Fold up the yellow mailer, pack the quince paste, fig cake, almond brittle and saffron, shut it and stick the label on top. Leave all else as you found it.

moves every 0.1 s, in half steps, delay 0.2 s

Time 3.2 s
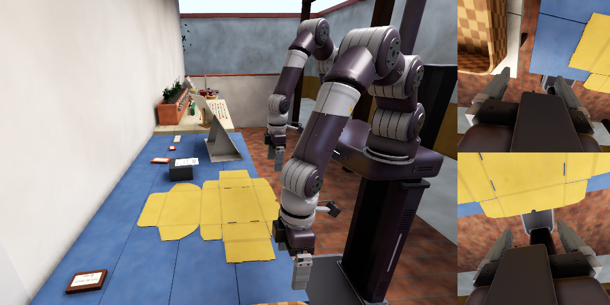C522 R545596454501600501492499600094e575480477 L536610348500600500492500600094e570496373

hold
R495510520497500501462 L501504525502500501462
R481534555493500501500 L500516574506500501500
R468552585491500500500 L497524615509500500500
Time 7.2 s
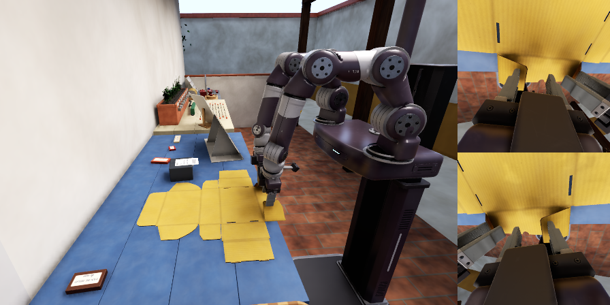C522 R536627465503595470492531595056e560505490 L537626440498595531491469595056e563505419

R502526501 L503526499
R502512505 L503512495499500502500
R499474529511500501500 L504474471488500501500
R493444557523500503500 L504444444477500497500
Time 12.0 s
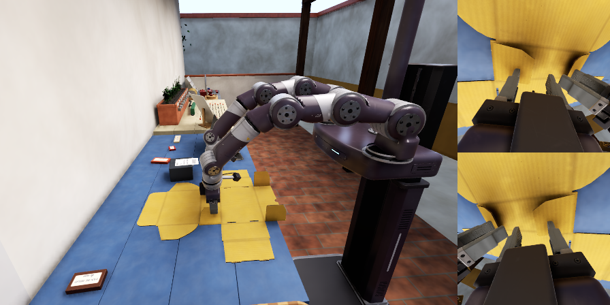C522 R485633461503594465492535593056e536533490 L485631436497594535492465593056e542533414

R499456542517500502500 L505456460482500500500
R503444569529500504500 L516444434470500498500
R520466589542500506500 L536466415457500496500
R547496589538500504500 L563496420462500496500
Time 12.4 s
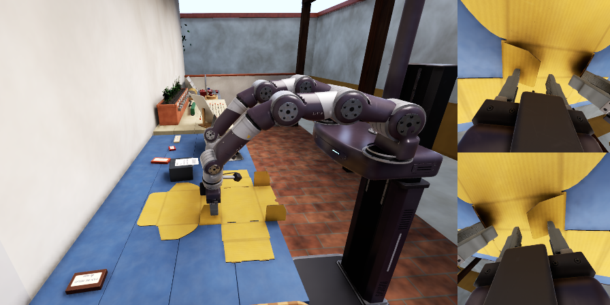C522 R484629466502596472492528596056e536531492 L486627430497596528492472596056e542531413

R572508575521500502500 L584508437479500498500
R574510576 L585508438
R555510591503500499500 L569508421
R534510605 L552510403
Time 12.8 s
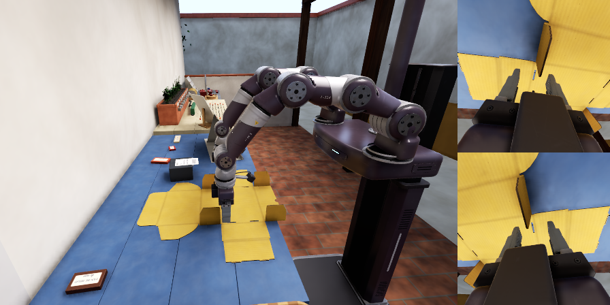C522 R495628483500600492492508599056e539518494 L499627415499600508492492599056e545518412

R526512612 L544510397
R526512612 L543510394
R524510611 L545510395
R521516587 L535518417
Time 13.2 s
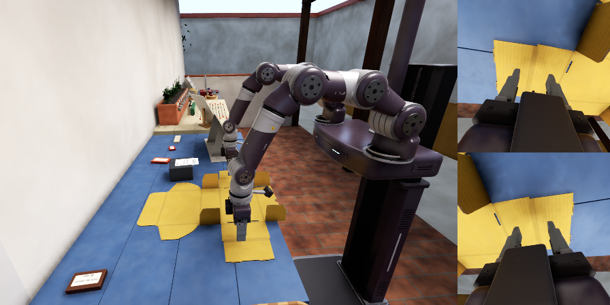C522 R502631505500600492492508599056e541514506 L510629395499600508492492599056e549514400

R512530547 L519530458
R503538513503500499500 L505536489
R499534502 L500532500
R500520500 L500520500
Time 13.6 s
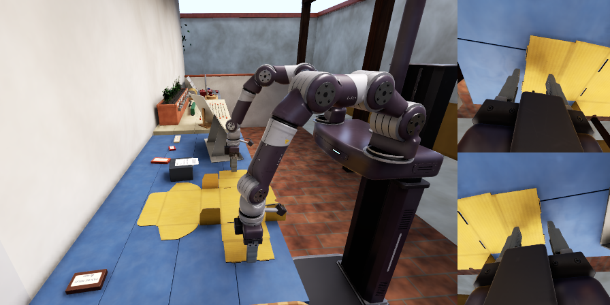C522 R506636520501600492492508599056e541517518 L516634381499600508492492599056e551517388

hold
hold
R503506490 L504504511
R505502480 L502500519
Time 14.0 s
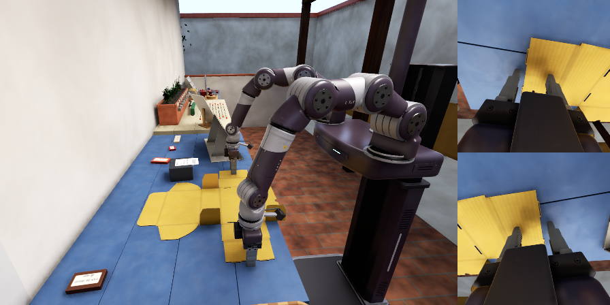C522 R505638520501600493492507599055e540521517 L515637381499600507492493599055e550520388

R506502479 L502500523
R505500480 L500498518
R503494486 L502492510
R502484492 L502482505
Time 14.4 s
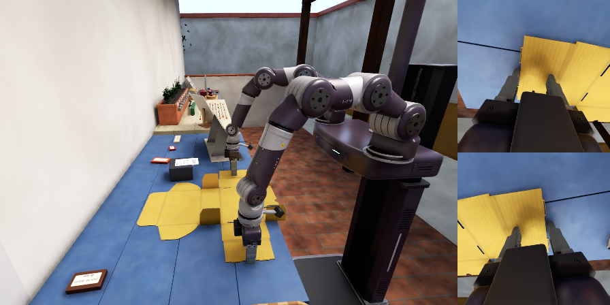C522 R506638517501600494492506599057e540520516 L515637384499600506492493599056e550520390

R505470491 L503470508
R505460487 L502462514
R505454478 L500454522
R506450470 L500450531
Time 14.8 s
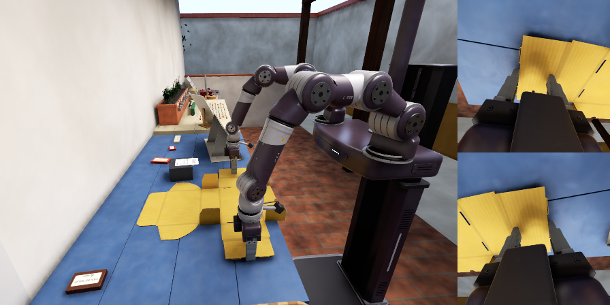C522 R506635516501600494492506599059e541517515 L515633385499600506492494599059e550517391

R508452457494500499507 L499452542506500501507
R508458448487500498500 L498458553512500499500
R510466440477500497500 L499466560522500500500
R510476436466500496500 L497474563535500502500
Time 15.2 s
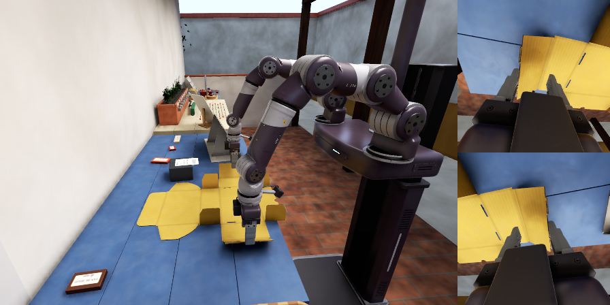C522 R506624510500600494492506599059e544508511 L515622390499600507491493599059e552508395

R511488434458500494500 L498486566541500503500
R510500436454500494500 L497498563546500503500
R510514445452500493500 L497512555548500502500
R508526457454500494500 L499524542547500504500
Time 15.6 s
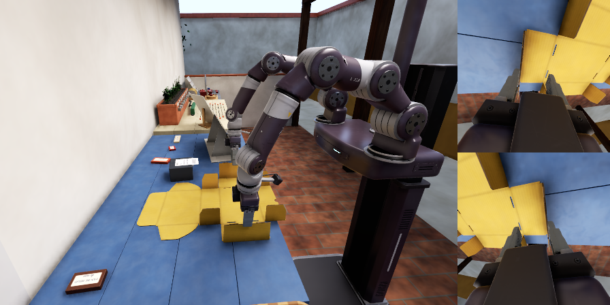C522 R507617498502596472492528596056e546504511 L514616403497596527492472596056e554504396

R506538474466500496500 L500536527532500503500
R498534490487500500500 L497532510511500501500
R503516517532500503500 L506516483469500495500
R505502534564500506500 L513504466436500494500
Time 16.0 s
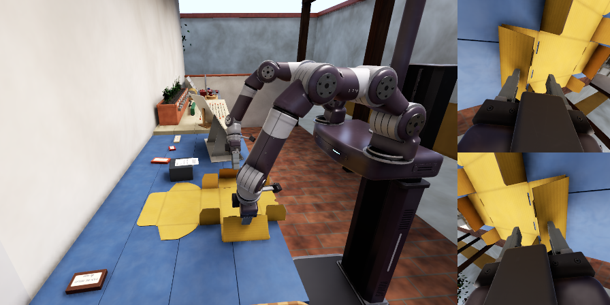C522 R508622491505586449493551586056e543513515 L513621410496586550493449586056e553512391

R501492525552500508500 L505494473447500498500
R497494510
L498498499
R498498499
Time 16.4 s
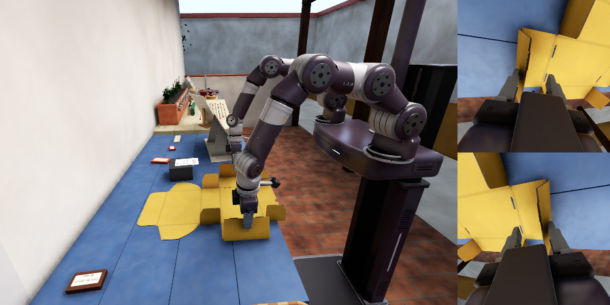C522 R508623496502598479492522597056e544508508 L514622405498598521492479597056e552507399

hold
hold
R504496500 L504496500
R505496498 L504496500
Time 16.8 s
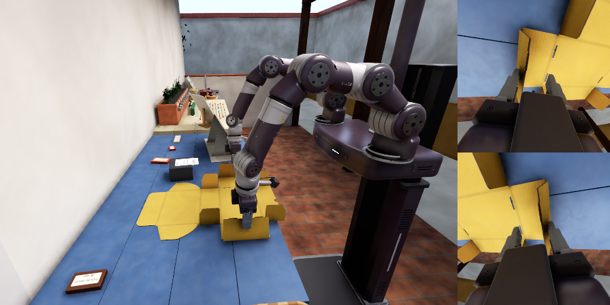C522 R507623496502598479492521597056e544507507 L513622405499598521492479597056e552507399

hold
hold
hold
R502502523517500502460 L505502478482500500460
R498506544532502503460 L508504457468500497460
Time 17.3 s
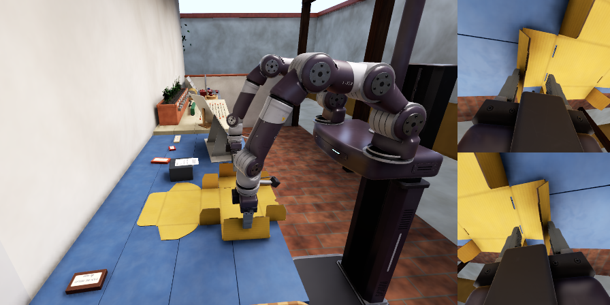C522 R508623496502598479492521597056e545507507 L514622405499598521492479597056e552507399

R498504539530502502460 L507504461470500498460
R498500526521500502479 L504502475479500498481
L501500489
L500496496
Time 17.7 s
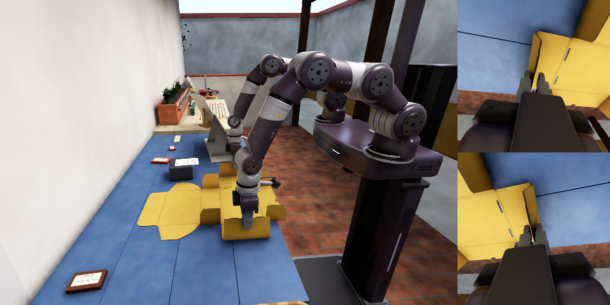C522 R508624502501600495492505600013e544506505 L515622398500600505492495600016e552506401

R502488501 L502486501
R503474499 L501474503
R504462493 L501462507
R505454487 L503454513
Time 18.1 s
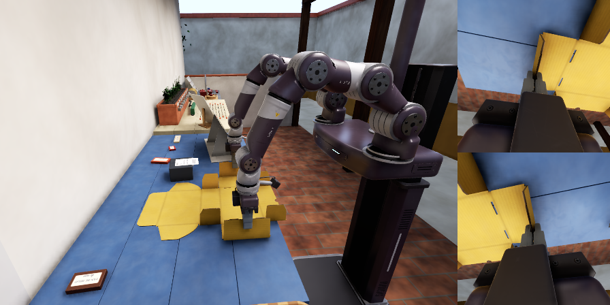C522 R507623504500600500492500600007e545506504 L515622397500600500492500600006e552505402

R505448478 L500450522
R505446469 L498448530
R506450458 L499450542
R506456454 L498456548
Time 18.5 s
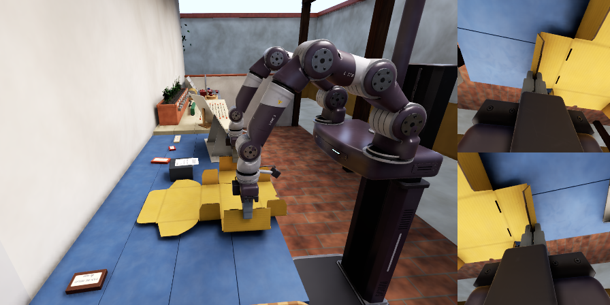C522 R508614501500600501492499600007e548499502 L514613399500600499492501600006e555499404

R507466450 L496466552
R508478448 L498476553
R507488452 L498486548
R506492458 L499494542
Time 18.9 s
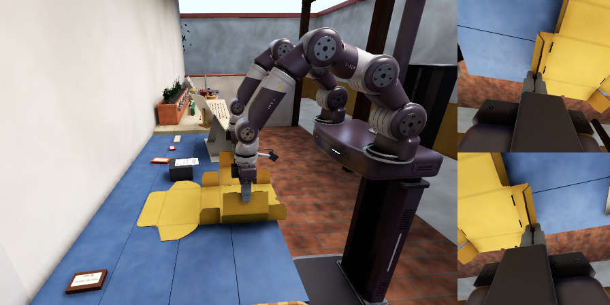C522 R508605492500600501492499600007e553493497 L514604409500600499492501600006e559493410

R504496475 L498496526
R503498490
L501498503
R503498499497498501500
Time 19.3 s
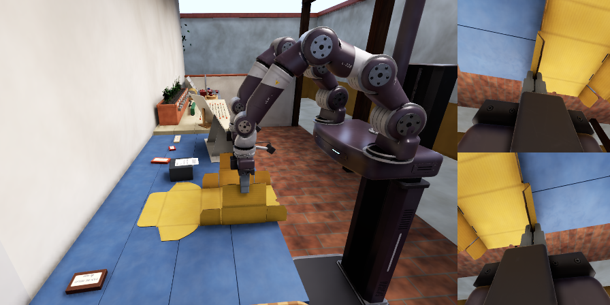C522 R509603484500600501492499600007e554492493 L513602417500600499492501600006e559492415

hold
hold
R503494499500500500540 L502494501500500500540
R503488499500500500540 L502488501500500500540
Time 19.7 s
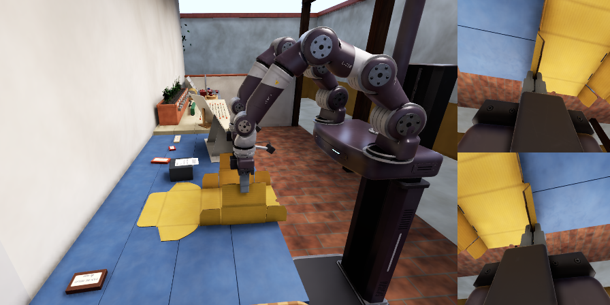C522 R509603483500600500492500600007e554492493 L513602417500600500492500600006e559492415

R502472501499500502540 L503472499502500501540
R505460498499494502540 L509464500503498504500
R526478480500462500530 L537490503502496519500
R549506462500426500500 L565528504502494537500
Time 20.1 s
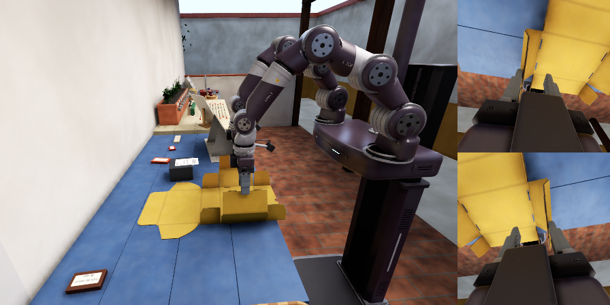C522 R509601483500600500492500600064e555490493 L513599417500600500492500600049e560491415

R560522452500410500500 L581544503503492547500
R561522450502408501500 L585546505506492550500
R560524452502408501500 L580548505506492550500
R558524451500406500500 L572550505506492550500
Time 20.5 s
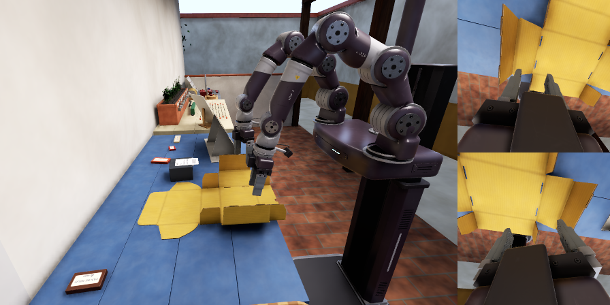C522 R517600477500600500450500587094e559488489 L524603418478597501488496599050e569485415

R558524453501406498500 L546564503502496553500
R559528454501410498500 L517578502498500557500
R554544460500424500500 L503572499496500561500
R548562471498442499500 L502550501494500560500
